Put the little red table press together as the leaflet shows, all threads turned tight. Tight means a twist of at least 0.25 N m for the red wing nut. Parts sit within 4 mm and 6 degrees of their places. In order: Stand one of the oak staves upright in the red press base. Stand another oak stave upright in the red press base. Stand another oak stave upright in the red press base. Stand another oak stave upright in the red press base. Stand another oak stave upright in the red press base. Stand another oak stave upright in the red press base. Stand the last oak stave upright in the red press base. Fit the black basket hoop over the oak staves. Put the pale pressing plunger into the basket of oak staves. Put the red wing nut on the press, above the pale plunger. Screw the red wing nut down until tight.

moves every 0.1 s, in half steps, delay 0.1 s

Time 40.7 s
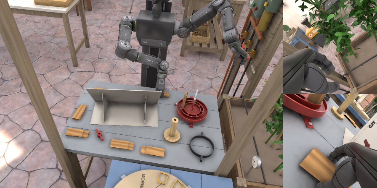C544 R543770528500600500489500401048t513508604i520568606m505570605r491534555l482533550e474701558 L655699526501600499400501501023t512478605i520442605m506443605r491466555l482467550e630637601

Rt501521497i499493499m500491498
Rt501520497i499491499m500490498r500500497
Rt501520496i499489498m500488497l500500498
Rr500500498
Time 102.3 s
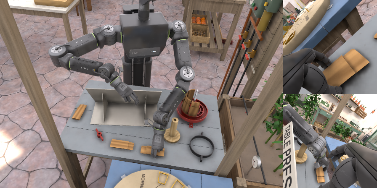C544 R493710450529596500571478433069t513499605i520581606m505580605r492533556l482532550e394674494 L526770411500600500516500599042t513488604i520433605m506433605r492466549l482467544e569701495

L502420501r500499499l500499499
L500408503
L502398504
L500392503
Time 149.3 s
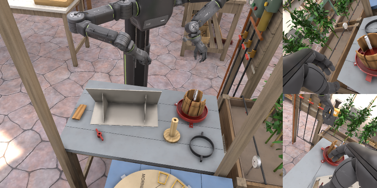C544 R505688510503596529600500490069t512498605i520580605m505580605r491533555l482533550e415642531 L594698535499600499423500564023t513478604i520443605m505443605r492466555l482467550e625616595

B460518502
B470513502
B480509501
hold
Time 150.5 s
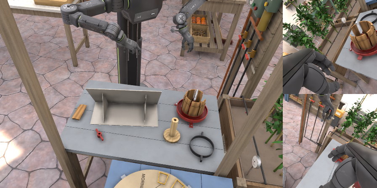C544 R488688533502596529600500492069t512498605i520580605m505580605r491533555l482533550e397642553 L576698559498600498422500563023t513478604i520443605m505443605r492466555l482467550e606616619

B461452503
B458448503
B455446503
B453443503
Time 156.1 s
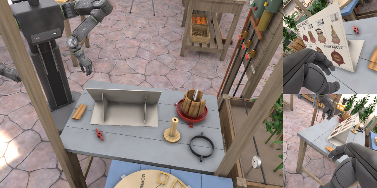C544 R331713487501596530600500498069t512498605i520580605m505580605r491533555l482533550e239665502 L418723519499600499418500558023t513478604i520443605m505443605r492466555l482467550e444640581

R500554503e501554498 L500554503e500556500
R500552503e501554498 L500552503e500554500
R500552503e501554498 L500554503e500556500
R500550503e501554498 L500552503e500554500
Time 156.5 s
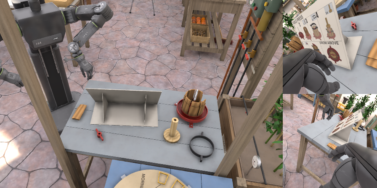C544 R331722487501596530600500498069t512498605i520580605m505580605r491533555l482533550e239674502 L418732519499600499418500558023t513478604i520443605m505443605r492466555l482467550e444649581

R500550503e501554498 L500550503e500554500
R500546503e501554498 L500544503e500550503
R500536503e501548498 L500534503e499542504
R500522503e501532498 L500522503
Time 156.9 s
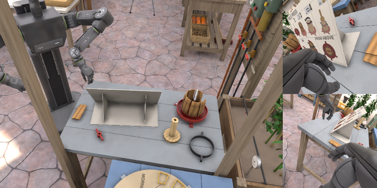C544 R331731487501596530600500498069t512498605i520580605m505580605r491533555l482533550e239683502 L418741519499600499418500558023t513478604i520443605m505443605r492466555l482467550e444658582

R500508503
hold
hold
L491516464492488504500t500504500i500496500m500496500
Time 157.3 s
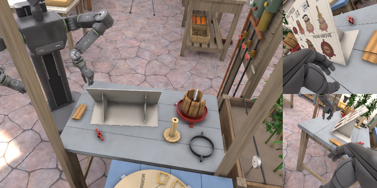C544 R331734487501596530600500498069t512498605i520580605m505580605r491533555l482533550e239687502 L418744520499600499418500558023t513478604i520443605m505443605r492466555l482467550e444661582

L481530425484476507500t500510500i500491500m500490500
L472544392477466509500t500515500i500486500m500485500e457558411
L470546382476464511500t500517500i500483500m500483500e448562409
L468546381474464510500t500513500m500488500e441568411
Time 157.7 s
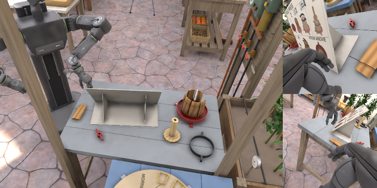C544 R331734487500596529600500498069t512498605i520580605m505580605r491533555l482533550e239687502 L415749507496599490412501547046t513489604i520432606m505431605r492466555l482467550e441667574

L468544384473464511500e438572418
L468546384471462510500e429578422
L469544389474464510500e426572432
L476532421481474508500
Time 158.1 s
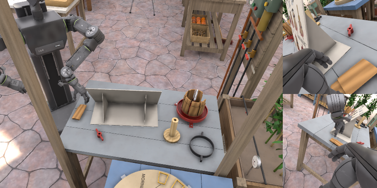C544 R331734487500596529600500498069t512498605i520580605m505580605r491533555l482533550e239687502 L410756486494597475404501527065t512500604i520422605m505422605r492466555l482467550e431678560

L487516459
hold
hold
hold
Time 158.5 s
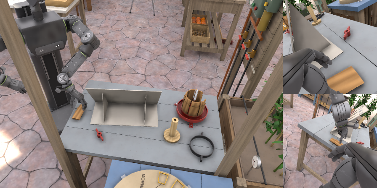C544 R331734487501596530600500498069t512498605i520580605m505580605r491533555l482533550e239687502 L408759478494595469402500518065t512500604i520422605m505422605r492466555l482467550e424684554

hold
L499522502
L499542502
L500560503
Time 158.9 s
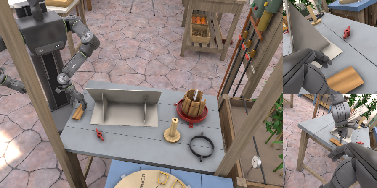C544 R331734487501596530600500498069t512498605i520580605m505580605r491533555l482533550e239687502 L408761478494595468402500518065t512500604i520422605m505422605r492466555l482467550e424685554

L502560501
L500544503
hold
hold
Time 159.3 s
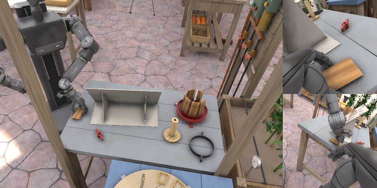C544 R331734487500596530600500498069t512498605i520580605m505580605r491533555l482533550e239687502 L408770478494595468402500518065t512500604i520422605m505422605r492466555l482467550e422692553

Lt500496500i500502500m500503500
Lt500494500i500505500m500505500
Lt500494500
Lt500494500i500505500m500505501
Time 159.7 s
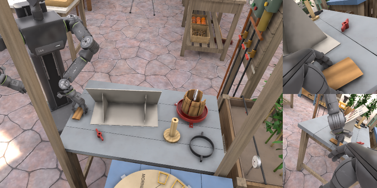C544 R331734487501596530600500498069t512498605i520580605m505580605r491533555l482533550e239687502 L408770478494595468402500518059t513496604i520426605m506423605r492466555l482467550e422692553

Lt500495500i500505500m499506501
Lt500495500i500505500
Lt500495500i500505500
Lt500501500i499500500m499505500
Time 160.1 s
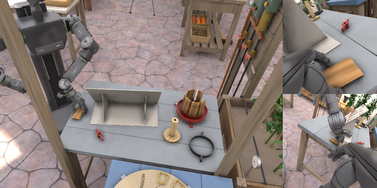C544 R331734487501596530600500498069t512498605i520580605m505580605r491533555l482533550e239687502 L408770478494595468402500518052t512491604i520430605m506425605r492466555l482467550e422692553

Lt500501500
hold
Lm500505500
hold
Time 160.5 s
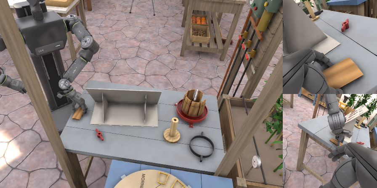C544 R331734487501596530600500498069t512498605i520580605m505580605r491533555l482533550e239687502 L408770478494595468402500518052t512492604i520429605m506426605r492466555l482467550e422692553

Lm500505500
Lm499505500
hold
Lm499505500
hold
Lm500505500
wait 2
Lt501492500i500503500m499502500
Lt501484499i500507500m499506500r500500498l501500498
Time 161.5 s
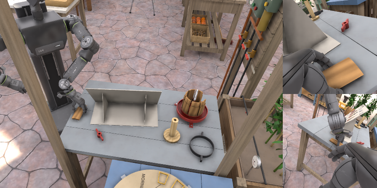C544 R331734487501596530600500498069t512498605i520580605m505580605r491533555l482533550e239687502 L408770478494595468402500518050t512493604i519430605m506432605r492466555l482467550e422692553

Lt501478497i500510499m499509498
Lt501481497m499510498r500500497
Lt501481497i499512499m499512498l500500498
Lr500500498
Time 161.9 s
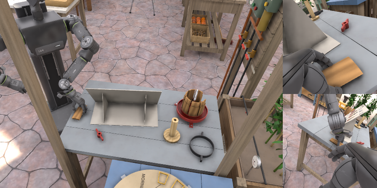C544 R331734487501596530600500498069t512498605i520580605m505580605r491533555l482533550e239687502 L408770478494595468402500518045t512488604i520431605m506432605r492466553l482467548e422692553

Lr500500498l500500498
Lr500500498l500499498
hold
R500476503 L500488503r500500498l500499498
R500434503 L500464503e504472501
R500394503 L500438503
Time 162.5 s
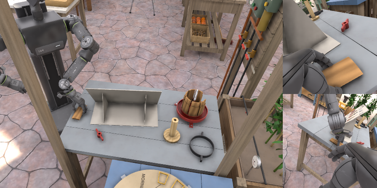C544 R331733487500596530600500498069t512498605i520580605m505580605r491533555l482533550e239687502 L408770478494595468402500518045t512489605i520431606m506433605r492466550l482466545e422692553

R500370503 L500416503r500499499l500499499
R500364503 L500404503
R500364503 L500394503e511436512
R500366503 L499388502r499499499e503418513
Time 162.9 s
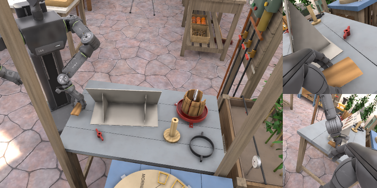C544 R331717487501596529600500498069t512498605i520580605m505580605r491533555l482533550e240685501 L408761478494595468402500518044t512489605i519431606m505433605r492466549l482465544e424684554

R500370503 L499384502e494410511
R499388504 L499382502e484398513
R501426506 L500380503e483404517
Re508484494 L500378503e477400522
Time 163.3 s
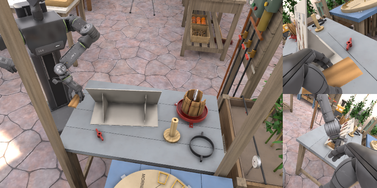C544 R331693487501596529600500498069t512498605i520580605m505580605r491533555l482533550e244682497 L407740478494595468402500518044t512489605i519431606m505433605r491465548l482465543e424670556

L500376503e479412526
L500390503e481430523
L500426503
hold
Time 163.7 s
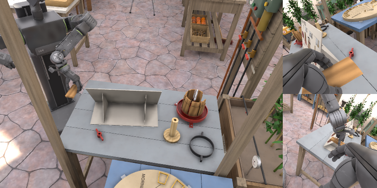C544 R331689487501596530600500498069t512498605i520580605m505580605r491533555l482533550e245680496 L408722478494595468402500518044t512489605i519431606m505433605r491465548l482465543e421654560

hold
hold
hold
hold
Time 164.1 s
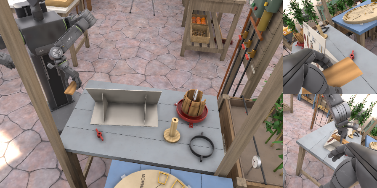C544 R331689487500596530600500498069t512498605i520580605m505580605r491533555l482533550e245680496 L408715478494595468402500518044t512489605i519431606m505433605r491465548l482465543e420652561

B499505500
B497515499
B494527498
B491539497
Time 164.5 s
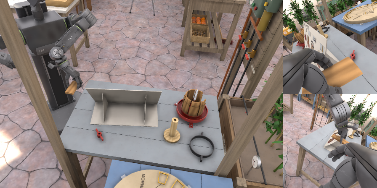C544 R332689489501595530600500498069t512498605i520580605m505580605r491533555l482533550e247680498 L409716480494595469402500519044t512489605i519431606m505433605r491465548l482465543e422652563

B489549497
B487558497
B486563496
B485567496
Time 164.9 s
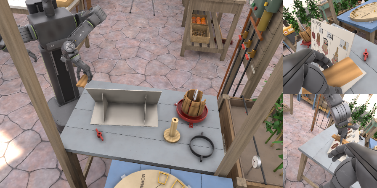C544 R346689507501596529600500497069t512498605i520580605m505580605r491533555l482533550e258680513 L423715496494595468402500519044t512489605i519431606m505433605r491465548l482465543e434652577

B486567496
B486566496
B487561496
B488555496
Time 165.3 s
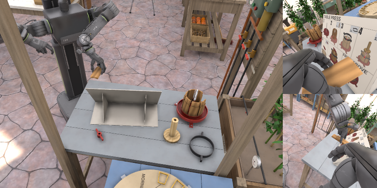C544 R363689528501596529600500496069t512498605i520580605m505580605r491533555l482533550e275680536 L439715517493595469402500521044t512489605i519431606m505433605r491465548l482465543e452652597

R497500500 B490545497
B492535498
B495523499
B498511499
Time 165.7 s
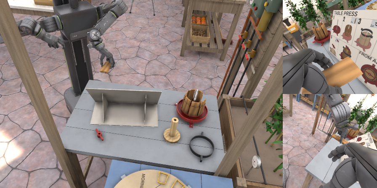C544 R374689541501596529600500495069t512498605i520580605m505580605r491533555l482533550e287680551 L451715530493595468402499521044t512489605i519431606m505433605r491465548l482465543e465652611

B503507499
B510512499
B518523498
B525533498
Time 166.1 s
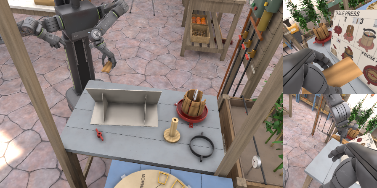C544 R377689541502595530600499495069t512498605i520580605m505580605r491533555l482533550e292680554 L453715529493595469402500522044t512489605i519431606m505433605r491465548l482465543e469652613

B531542497
B536548497
B540552496
B541554496
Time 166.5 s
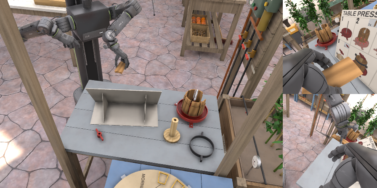C544 R400689541502596529600500494069t512498605i520580605m505580605r491533555l482533550e311680553 L476716529492595469403500522044t512489605i519431606m505433605r491465548l482465543e489652612

B541554496
B539552496
B537548497
B532542497
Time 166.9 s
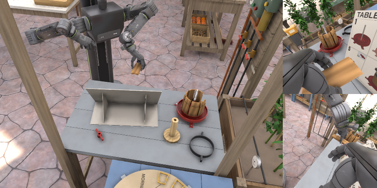C544 R426689540502596529600500493069t512498605i520580605m505580605r491533555l482533550e337680554 L502716527492595469403499524044t512489605i519431606m505433605r491465548l482465543e516652610

B525533498
B518524498
B510514499
B505505499
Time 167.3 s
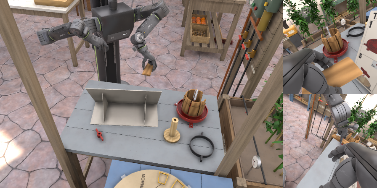C544 R441689539502596529600500492069t512498605i520580605m505580605r491533555l482533550e354680554 L517716526492595469403499524044t512489605i519431606m505433605r491465548l482465543e533652608

B505501500
B511501500
B518503499
B525505498
